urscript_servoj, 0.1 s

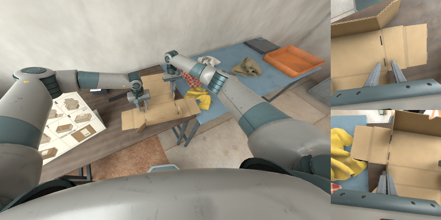R joints 68 12 -73 55 72 -100 32, 682 -119 42, -26 -5 -96, -15 99 -1, 2. L joints 79 27 -105 99 -103 72 -96, 572 107 26, 0 0 -100, -14 99 0, 38. Torso joints 766. Base. Head -6 57. Camera 127 -6 678, 54 -5 -84, -10 -100 0
servoj([1.1788, 0.2096, -1.2694, 0.9521, 1.2621, -1.7458, 0.5549]) # right
rq_move(251) # right
servoj([1.3828, 0.4759, -1.8364, 1.7348, -1.8057, 1.2517, -1.6804]) # left
rq_move(179) # left
set_torso([0.766])
set_base([0.000, 0.000, 0.0000])
set_head([-0.0975, 0.9910])

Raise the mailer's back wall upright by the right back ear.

servoj([1.1359, 0.3625, -1.2746, 1.3204, 1.1794, -1.6326, 0.7452]) # right
rq_move(255) # right
servoj([1.3824, 0.4753, -1.8366, 1.7334, -1.8057, 1.2517, -1.6809]) # left
set_base([0.000, 0.000, -0.0004])
